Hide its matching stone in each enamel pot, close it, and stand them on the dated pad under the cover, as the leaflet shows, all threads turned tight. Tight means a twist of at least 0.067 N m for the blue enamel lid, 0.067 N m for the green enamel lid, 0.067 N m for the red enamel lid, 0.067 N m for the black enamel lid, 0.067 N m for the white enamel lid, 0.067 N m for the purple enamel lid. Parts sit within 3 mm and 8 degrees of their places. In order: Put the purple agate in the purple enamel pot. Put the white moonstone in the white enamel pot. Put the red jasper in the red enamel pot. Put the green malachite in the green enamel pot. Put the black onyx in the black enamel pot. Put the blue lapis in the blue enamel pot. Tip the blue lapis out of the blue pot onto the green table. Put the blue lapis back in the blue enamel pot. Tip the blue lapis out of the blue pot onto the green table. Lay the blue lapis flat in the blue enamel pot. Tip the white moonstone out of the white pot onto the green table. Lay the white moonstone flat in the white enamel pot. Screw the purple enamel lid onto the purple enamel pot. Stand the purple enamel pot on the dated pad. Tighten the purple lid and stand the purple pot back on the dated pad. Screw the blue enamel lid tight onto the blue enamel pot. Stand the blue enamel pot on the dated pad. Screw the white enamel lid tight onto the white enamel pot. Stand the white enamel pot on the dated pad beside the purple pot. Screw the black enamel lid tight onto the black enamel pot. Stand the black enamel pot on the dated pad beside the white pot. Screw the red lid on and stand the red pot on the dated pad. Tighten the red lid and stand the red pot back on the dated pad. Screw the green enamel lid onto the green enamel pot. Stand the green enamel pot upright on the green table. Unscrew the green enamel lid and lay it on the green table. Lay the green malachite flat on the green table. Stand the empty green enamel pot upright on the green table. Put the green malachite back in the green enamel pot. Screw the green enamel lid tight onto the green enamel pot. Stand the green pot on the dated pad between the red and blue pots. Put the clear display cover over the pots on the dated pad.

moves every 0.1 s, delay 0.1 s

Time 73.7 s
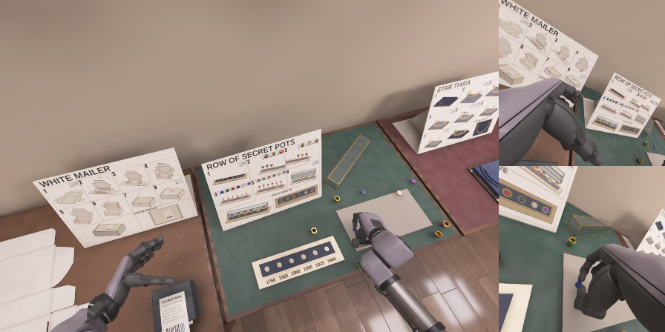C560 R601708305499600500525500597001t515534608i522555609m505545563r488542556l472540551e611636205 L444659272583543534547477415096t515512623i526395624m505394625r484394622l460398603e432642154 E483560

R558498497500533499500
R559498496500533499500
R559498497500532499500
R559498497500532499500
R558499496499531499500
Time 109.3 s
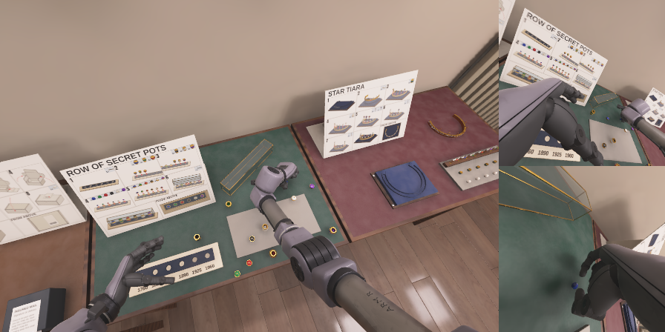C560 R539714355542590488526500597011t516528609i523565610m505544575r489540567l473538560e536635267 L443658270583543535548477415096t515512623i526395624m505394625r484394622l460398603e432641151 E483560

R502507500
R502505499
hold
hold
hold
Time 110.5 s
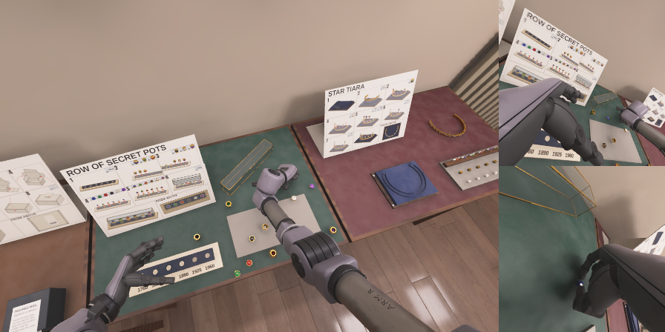C560 R540716355542590489526500597003t516533609i522558610m505544575r489540567l473538560e537634269 L443658270583543535548477415096t515512623i526395624m505394625r484394622l460398603e432641151 E483560

Rt500504500i500497500
Rt500501498i500498498m500500499r500500499l500500499
R500501500t500502498m500500497r500500497l500500497
Rt501504498i500496498
Rm500500497r500500497l500500497
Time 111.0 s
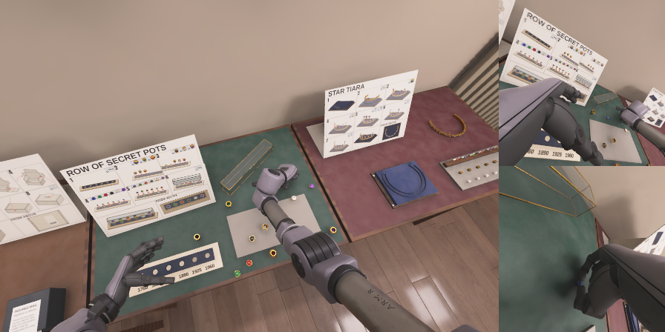C560 R540716355542590489526500597000t515534608i522555609m505544573r489540565l473538558e537634269 L443658270583543535548477415096t515512623i526395624m505394625r484394622l460398603e432641151 E483560

Rm500500497r500500497l500500498
Rm500500497r500500497l500500498
Rm500500497l500501498
R500500500m500500497r500501498
R500497500l500501499
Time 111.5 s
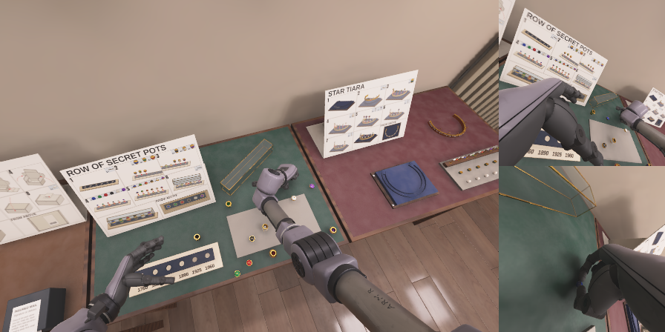C560 R540716355542590489526500597000t515534609i522554610m505544568r489540560l473538554e537634269 L443658270583543535548477415096t515512623i526395624m505394625r484394622l460398603e432641151 E483560

R500493500
R500488500
R500483500
R500478500
R500477499500500501500
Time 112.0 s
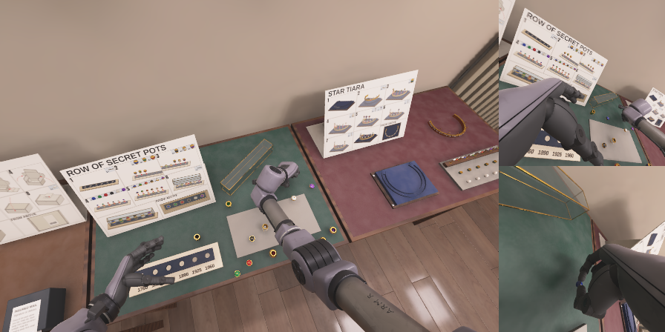C560 R540710355542590489526500597000t515534609i522554610m505544567r488541559l473539554e537636266 L443658270583543535548477415096t515512623i526395624m505394625r484394622l460398603e432641151 E483560

R501488499499500507500
R503502498498500515500
R504511498499499521500
R502511499501499525500
R499509501503499528500
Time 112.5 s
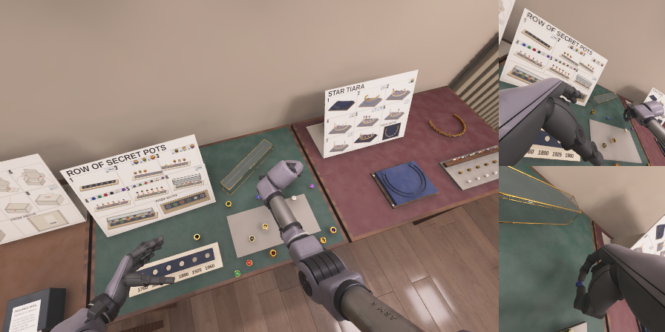C560 R540709354520597488524507597000t515534609i522554610m505544567r488541559l473539554e541641260 L443658270583543535548477415096t515512623i526395624m505394625r484394622l460398603e432641151 E483560

R498507504505500529500
R498506506507501529500
R499506507509502529500
R500505508510502527500
R502504509511503526500
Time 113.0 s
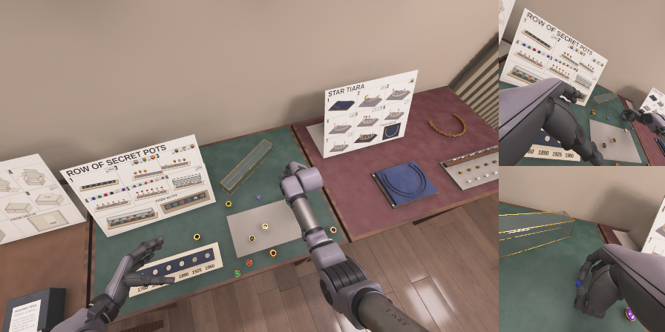C560 R537713357470595499521508598000t515534609i522554610m505544567r488541559l473539554e554645255 L443658270583543535548477415096t515512623i526395624m505394625r484394622l460398603e432641151 E483560

R503502509511504522500
R504501508510505518500
R503500505506504511500
hold
Rt501503498
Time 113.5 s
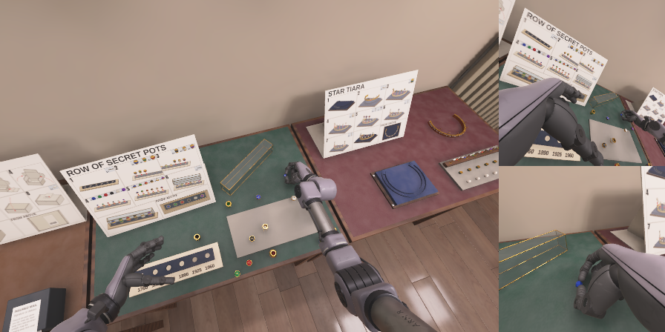C560 R537713361444581514525500597000t515534609i522555610m505544567r488541559l473539554e563646254 L443658270583543535548477415096t515512623i526395624m505394625r484394622l460398603e432641151 E483560

Rm500500501r500500501
Rl500500501
hold
hold
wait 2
R501505500499501508500
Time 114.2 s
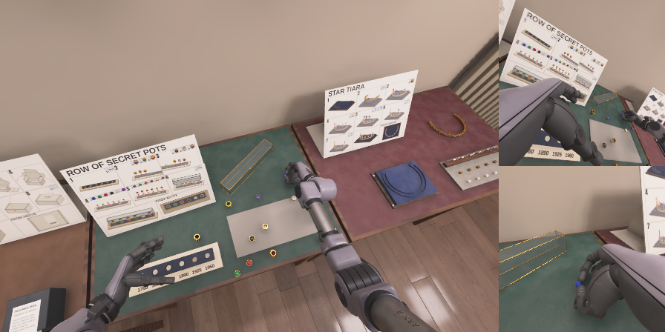C560 R537713361443581514525500597000t516534609i522554610m505544568r488541560l473539555e563646254 L443658270583543535548477415096t515512623i526395624m505394625r484394622l460398603e432641151 E483560

R502509499497503514500
R503510500496504514500
R502508500497503510500
R500506500499501506500
R499508497
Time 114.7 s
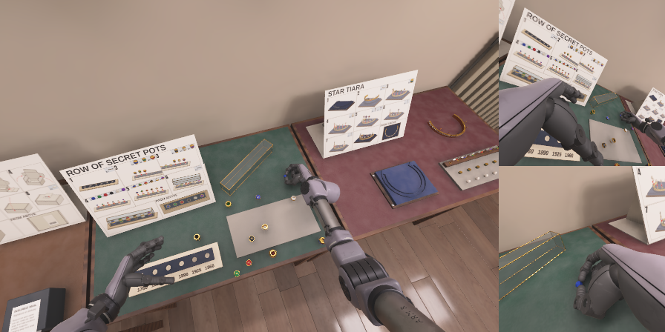C560 R537715362431571515529509595000t516534609i522554610m505544568r488541560l473538553e566645258 L443658270583543535548477415096t515512623i526395624m505394625r484394622l460398603e432641151 E483560

R499509496
hold
R498509495t500504499
Rl500501502
Ri500496498m500500499r500500499
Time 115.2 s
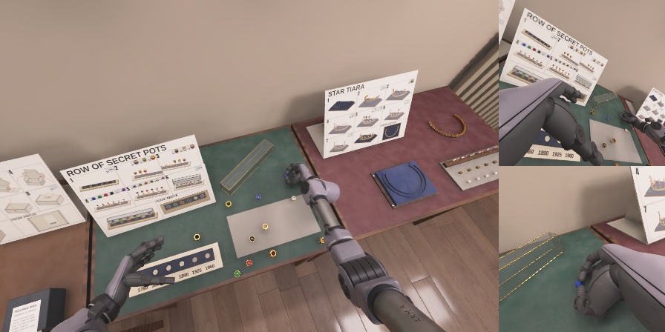C560 R538715363432572515530508595000t516534609i522554610m505544568r488541560l473537552e565645258 L443658270583543535548477415096t515512623i526395624m505394625r484394622l460398603e432641151 E483560

Rt501504498
Rt501503498i500497498l500501501
Rt500501499i500499499
Rt500499500i500501500m500500501r500500501l500500501
Rl500500501
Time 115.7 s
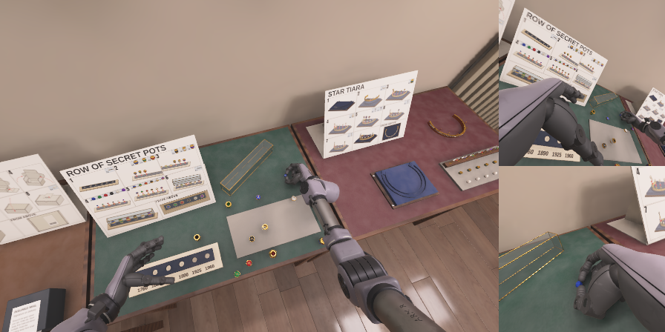C560 R538716363433572515530508595000t515534609i522554610m505544567r488541559l473537550e565645258 L443658270583543535548477415096t515512623i526395624m505394625r484394622l460398603e432641151 E483560

Rt500499500i500502500
Rt500498500
Rt500496500i500503500
Rt500494500i501508500m500500502r500499502l500500503
Rt500495500i501508500m500500504r500499504l500501506
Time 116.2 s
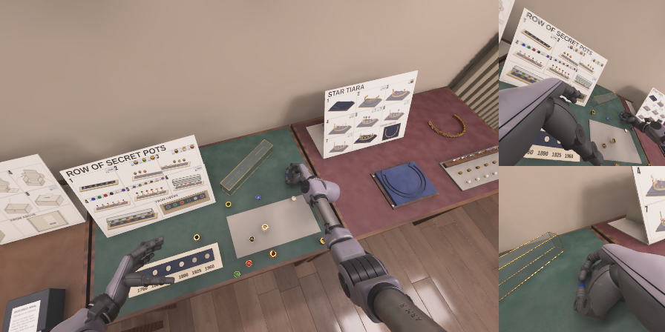C560 R538716363432572515529508595004t515531609i522557610m505544568r488541560l473537550e565644258 L443658270583543535548477415096t515512623i526395624m505394625r484394622l460398603e432641151 E483560

Rt500498500m500500505r500499504l500501507
Rm500500504r500500503l500503510
Ri500501500r500500502l500503510
Rl500503510
Rm500500501l500503509
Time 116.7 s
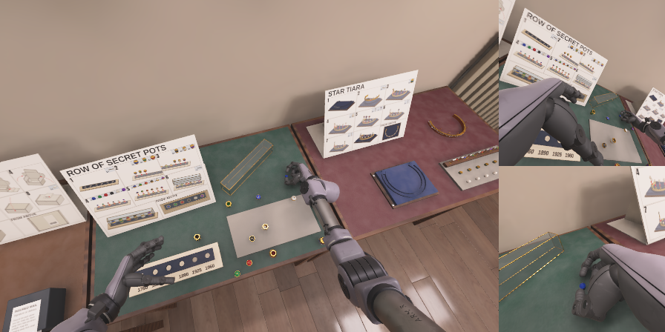C560 R538715363432572516531508595012t515527609i522565610m505544573r489540565l473536555e565645258 L443658270583543535548477415096t515512623i526395624m505394625r484394622l460398603e432641151 E483560

R499510494l499504509
Rl499505509
Rl499504507
Rl499505507
R503509494
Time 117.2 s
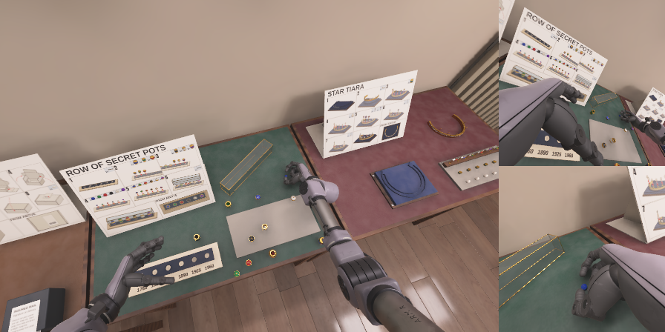C560 R537714363431570517532509594012t515527609i523565610m505544574r489540566l473536560e564645257 L443658270583543535548477415096t515512623i526395624m505394625r484394622l460398603e432641151 E483560

R505506493
R509500493l499504504
R514492493
R514479495l500501500
R511471497l500498496
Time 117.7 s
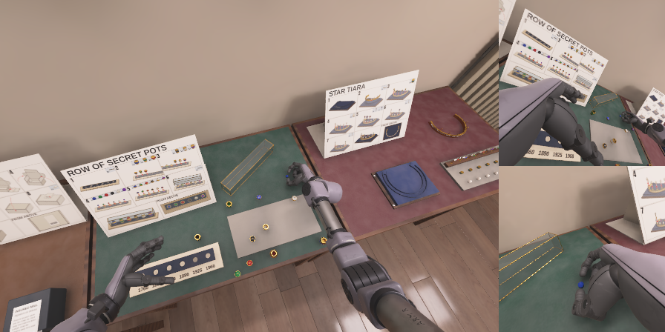C560 R540713361432572515530509595012t515527609i523565610m505544574r489540566l472541565e568646255 L443658270583543535548477415096t515512623i526395624m505394625r484394622l460398603e432641151 E483560

R506472498l501497495
R504477498
R503486499l500498498
hold
hold
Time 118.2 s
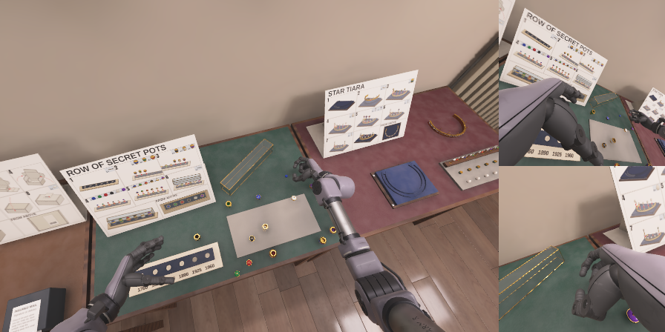C560 R543701360430570514528510595012t515527609i523565610m505544574r489540566l473538560e574647250 L443658270583543535548477415096t515512623i526395624m505394625r484394622l460398603e432641151 E483560

hold
hold
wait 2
R498503501502497495500
R497505502505493490500
R494506503507487484500
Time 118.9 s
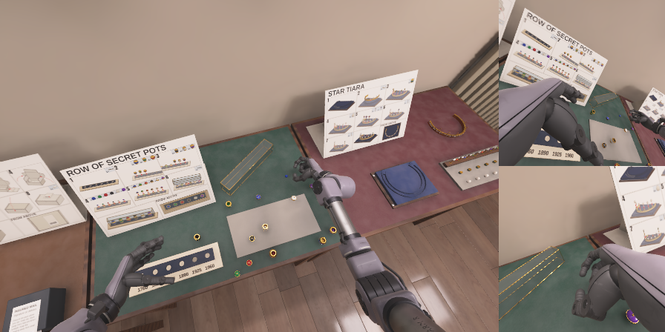C560 R543702360432572513526507596012t515527609i523565610m505544574r489540566l473537560e573647251 L443658270583543535548477415096t515512623i526395624m505394625r484394622l460398603e432641151 E483560

R494507503509483479500
R493507504509479475500
R493508503508477474500
R493508504506475475500
R493509503504474475500
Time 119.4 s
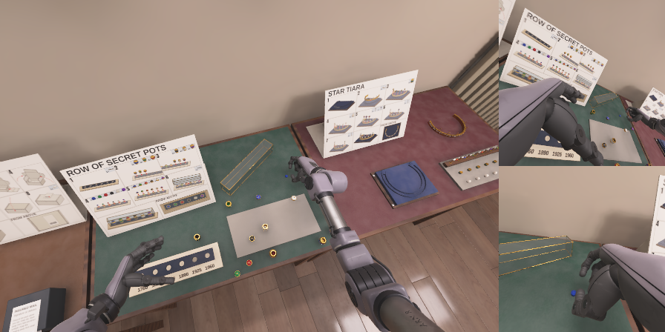C560 R541706361462592507490489599012t515527609i523565610m505544574r489540566l473537560e567645257 L443658270583543535548477415096t515512623i526395624m505394625r484394622l460398603e432641151 E483560

R492509503502475476500
R492508503500477478500
R493507503499481483500
R495506503499486488500
R498504501499492493500
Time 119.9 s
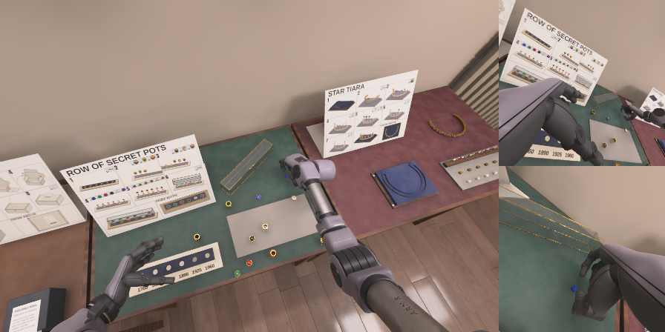C560 R539710363494600501452496588012t515527609i523565610m505544574r489540566l473537560e560641265 L443658270583543535548477415096t515512623i526395624m505394625r484394622l460398603e432641151 E483560

hold
hold
hold
hold
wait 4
R500505501
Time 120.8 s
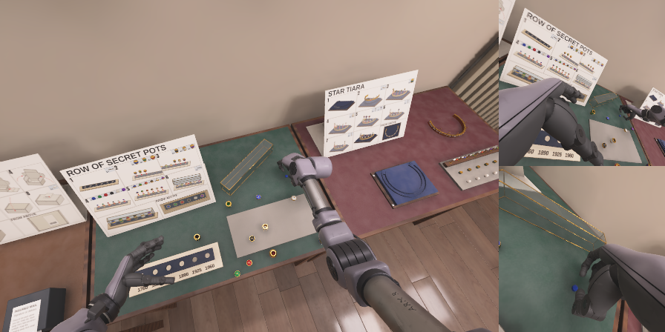C560 R538711363500600500446500584012t515527609i523565610m505544574r489540566l473537560e558640267 L443658270583543535548477415096t515512623i526395624m505394625r484394622l460398603e432641151 E483560

R501509502
R501511502
R501510502
R500510501
R499507501
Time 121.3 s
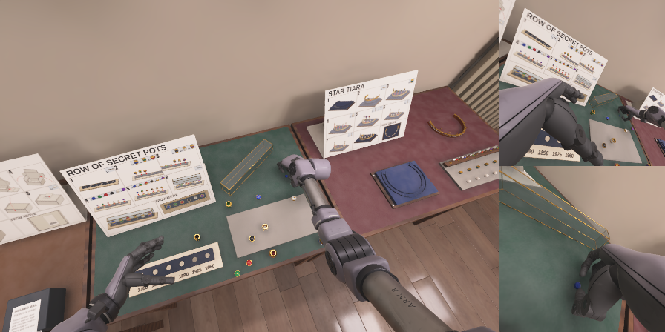C560 R539716364500600500446500584012t515527609i523565610m505544574r489540566l473537560e557638269 L443658270583543535548477415096t515512623i526395624m505394625r484394622l460398603e432641151 E483560

R500505500
R500504499
R500503500
R500502500
Rt500501500
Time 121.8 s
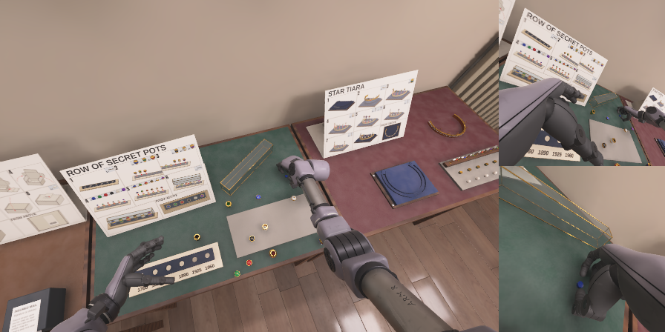C560 R539718364500600500446500584012t515527608i523565609m505544574r489540566l473537560e556637271 L443658270583543535548477415096t515512623i526395624m505394625r484394622l460398603e432641151 E483560

hold
Rt500502500i500499500
R500499499t500505500i500496500
R500497499
Ri499495500
Rt500502500i500495500
Rt500502500i500495500
Rt500502500i500495500
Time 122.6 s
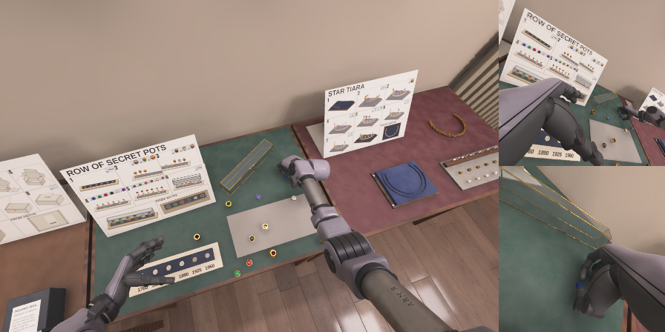C560 R539717364500600500446500584003t515533608i522559609m505544574r489540566l473537560e557637270 L443658270583543535548477415096t515512623i526395624m505394625r484394622l460398603e432641151 E483560

Rt500503500i500495500
Rt500499500i500499500
R501499500t501502499i500498499m500500499l500500499
R501495500t501504498i500497498m500500497r500500498l500500498
R501490499i500497498r500500497l500500497
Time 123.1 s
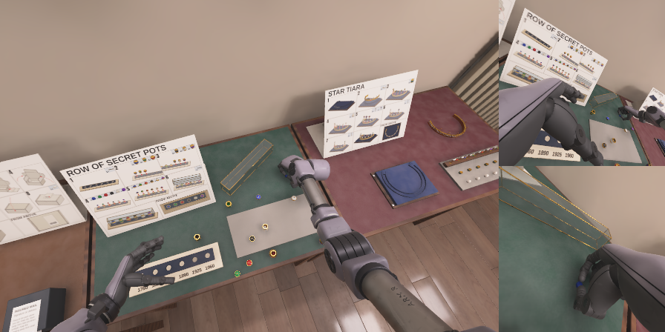C560 R539717364500600500446500584001t515533608i522555610m505544574r489540566l473537560e557637270 L443658270583543535548477415096t515512623i526395624m505394625r484394622l460398603e432641151 E483560

R502485493t501506498i500495497m500500497r500500497
R506483484t501507498i500494497m500500497r500500497l500500497
R512485469t501507497m500500497r500500497
R517490458t501508496i500493496m500500497r500500497l500500498
R520494451m500500497r500501497l500500498
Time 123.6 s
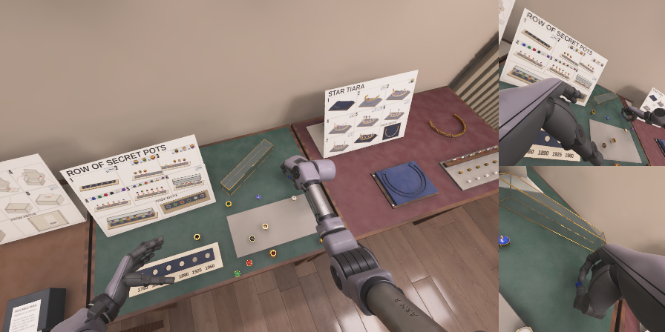C560 R541710358500600500446500584000t516534609i522555610m505544569r489540561l473537555e562644260 L443658270583543535548477415096t515512623i526395624m505394625r484394622l460398603e432641151 E483560

R521496449
R520496449m500500497r500501498l500501498
R520496449
R520497450m500501498r500501498
R521497449m500501498l500501499
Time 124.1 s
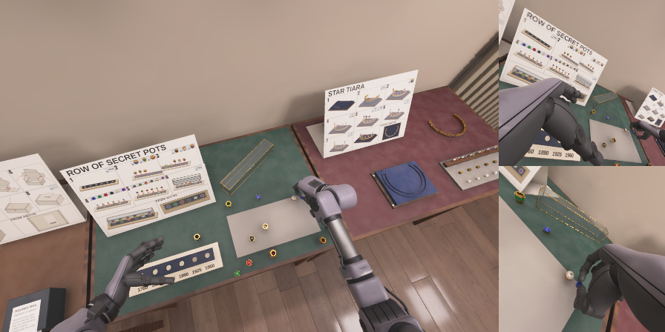C560 R551707332500600500446500584000t515534609i522555610m505544565r488541557l473538553e577651233 L443658270583543535548477415096t515512623i526395624m505394625r484394622l460398603e432641151 E483560

R521497450
R520498450
R519501452r500501500l500501499
R518503455
R514505465
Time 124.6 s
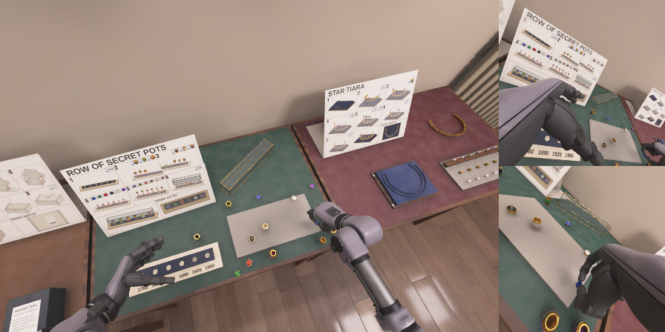C560 R562706307500600500446500584001t515534609i522555610m505545563r488542556l472539551e594646209 L443658270583543535548477415096t515512623i526395624m505394625r484394622l460398603e432641151 E483560

R510506476
R505505488
hold
hold
R500500500
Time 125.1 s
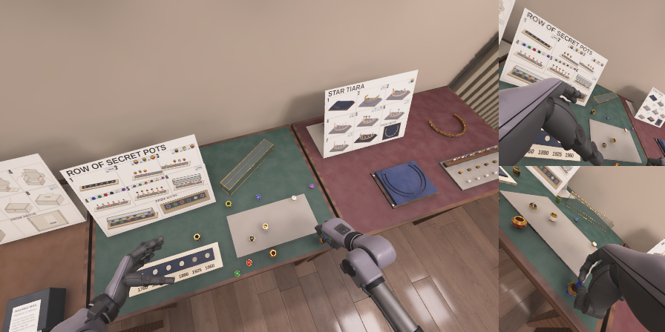C560 R567708296500600500446500584001t515534609i522555610m505545563r488543556l472540551e601640200 L443658270583543535548477415096t515512623i526395624m505394625r484394622l460398603e432641151 E483560

hold
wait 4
R500504500
R500507500
R499507500
R499505500
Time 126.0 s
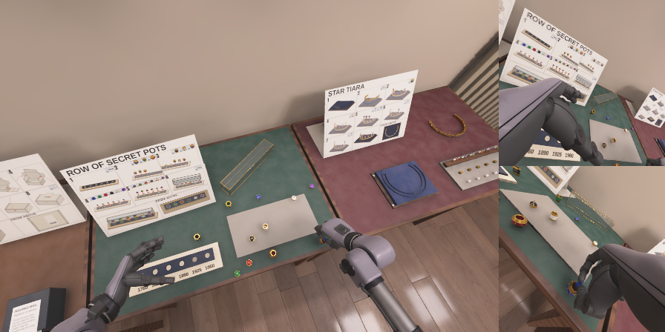C560 R567709296500600500446500584001t515534609i522555610m505545563r488543556l472540551e600641200 L443658270583543535548477415096t515512623i526395624m505394625r484394622l460398603e432641151 E483560

R500505500
R500505500
R500503500
R500501500
hold
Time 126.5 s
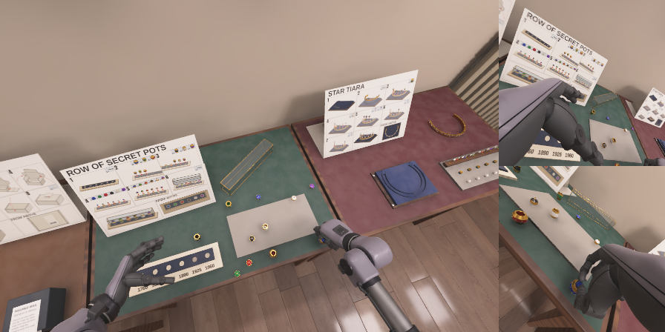C560 R567712296500600500446500584001t515534609i522555610m505545563r488543556l472540551e598642200 L443658270583543535548477415096t515512623i526395624m505394625r484394622l460398603e432641151 E483560

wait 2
Rt501504498i500496498
Rt499500500i500499500
Rt500499500i500501500
hold
Rt500498500i500502500
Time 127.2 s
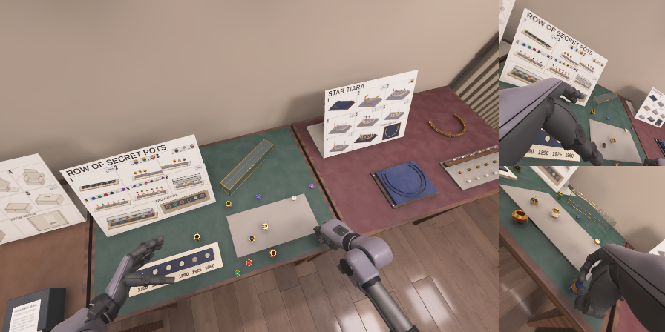C560 R567712296500600500446500584002t515533609i522555610m505545563r488543556l472540551e599642200 L443658270583543535548477415096t515512623i526395624m505394625r484394622l460398603e432641151 E483560

Rt500496500i500506500m500499505r500498504l500499504
Rt500493500i501509500m500499506r500499505
Rt501495500m500500506r500499505l500499505
Rt500498500m500500506r500499505l500499504
Rm500500505r500499504l500499504
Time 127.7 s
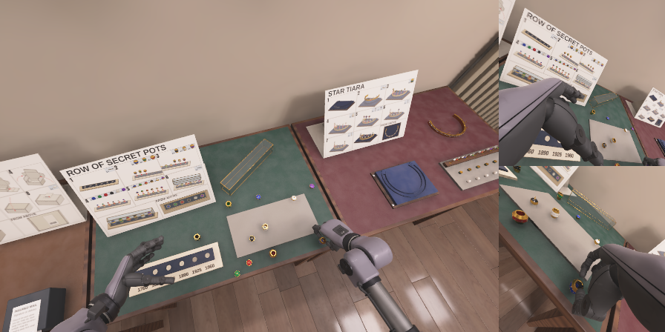C560 R567712296500600500446500584012t515527609i522564610m505544569r488542562l473539556e599642200 L443658270583543535548477415096t515512623i526395624m505394625r484394622l460398603e432641151 E483560

Rr500499503
Rm500500502r500499502
R500496501
R500488502
R501480510
R502475521
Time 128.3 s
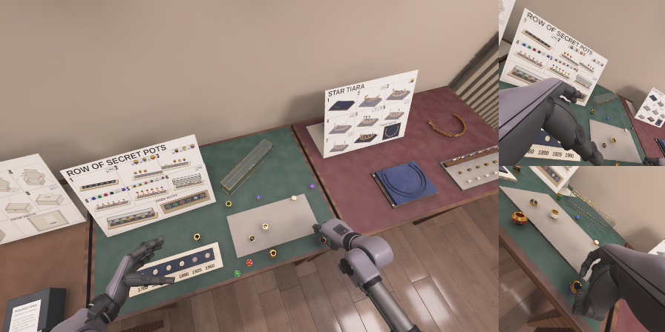C560 R567710296500600500446500584012t515527609i522565610m505544574r489540566l473538559e600641200 L443658270583543535548477415096t515512623i526395624m505394625r484394622l460398603e432641151 E483560

R502477529
R501484528
R500493519500501500500
R500498509
R500500502
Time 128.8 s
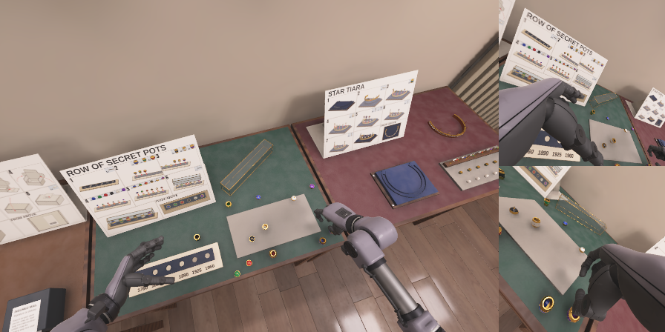C560 R567700307500600500446500584012t515527609i522565610m505544574r489540566l473538559e603642210 L443658270583543535548477415096t515512623i526395624m505394625r484394622l460398603e432641151 E483560

hold
hold
hold
R500491500t500497500i500503500
R500483499500498500500t500495500i500506500
R500488496501492499500
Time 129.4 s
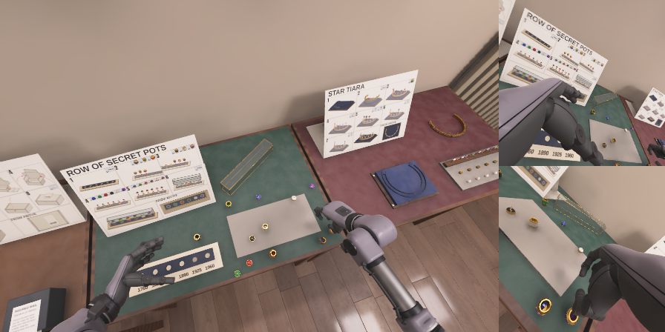C560 R567699308500600500446500584013t515527609i523565610m505544574r489540566l473538559e603641211 L443658270583543535548477415096t515512623i526395624m505394625r484394622l460398603e432641151 E483560

R498501491502486499500
R497509487504481499500
R496511486505478499500
R497510485507475499500
R496510485509474499500
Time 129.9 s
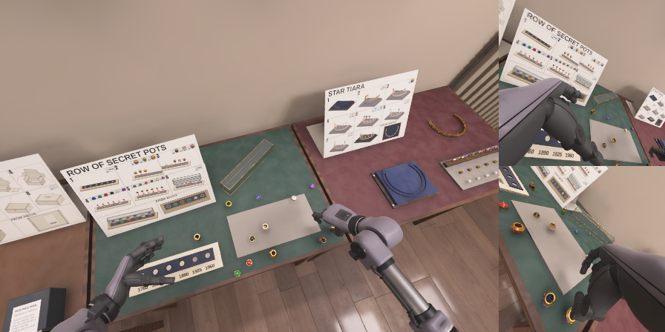C560 R566699304502600505427497568019t515523609i523571610m505544574r489540566l473538559e609638210 L443658270583543535548477415096t515512623i526395624m505394625r484394622l460398603e432641151 E483560

R497510485511474500500
R497510484513474500500
R498509485515474501500
R498508485517475501500
R499507488519477501500
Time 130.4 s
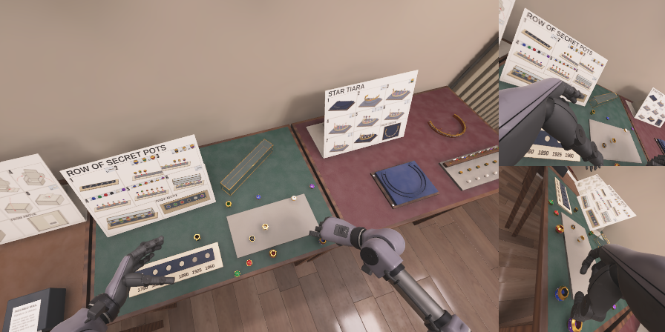C560 R564704296495596526404488526019t515523609i523571610m505544574r489540566l473538559e616632208 L443658270583543535548477415096t515512623i526395624m505394625r484394622l460398603e432641151 E483560

R500507489521479500500
R502506491522482499500
R503505492523484499500
R505504493523486498500
R506504495522488497500
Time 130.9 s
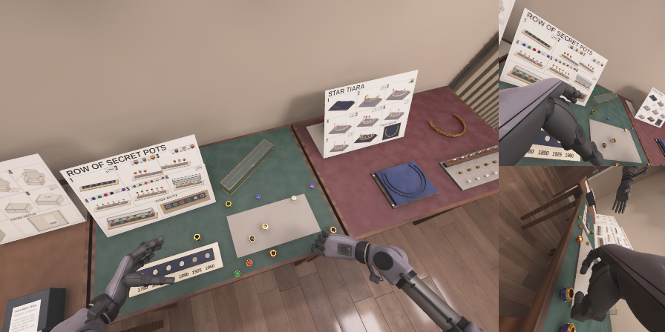C560 R564706292482581555402487487019t515523609i523571610m505544574r489540566l473538559e622627207 L443658270583543535548477415096t515512623i526395624m505394625r484394622l460398603e432641151 E483560

R507503497520491496500
R507502498517493495500
R504501499510496497500
R502501499504498499500
R500500500
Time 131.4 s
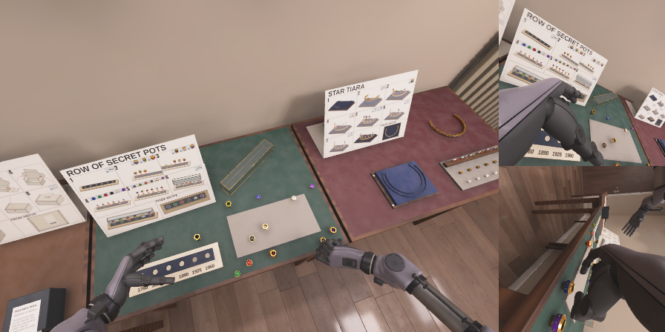C560 R567707291476562575405500470019t515523609i523571610m505544574r489540566l473538559e625623206 L443658270583543535548477415096t515512623i526395624m505394625r484394622l460398603e432641151 E483560

hold
hold
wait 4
R499504503
R498508506
R497511508
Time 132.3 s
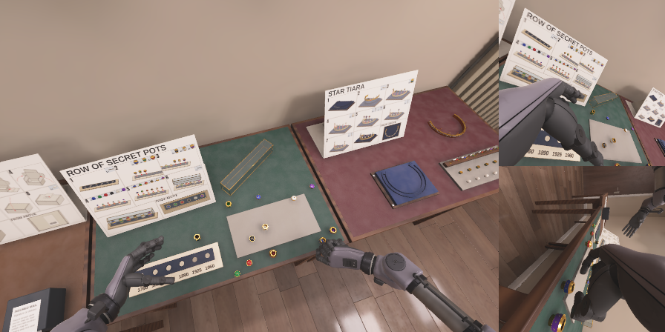C560 R567707291476561575405500470019t515523609i523571610m505544574r489540566l473538559e625624207 L443658270583543535548477415096t515512623i526395624m505394625r484394622l460398603e432641151 E483560

R497511508
R498510508500500499500
R498509506
R498506505
R499505503
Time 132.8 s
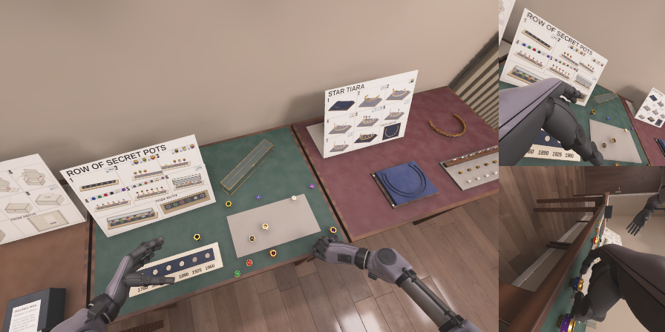C560 R565713295476561575405500470019t515523609i523571610m505544574r489540566l473538559e619630208 L443658270583543535548477415096t515512623i526395624m505394625r484394622l460398603e432641151 E483560

hold
hold
hold
Rt501504500i500496500
Rt500507500i499493500
Rt500510500i499495500
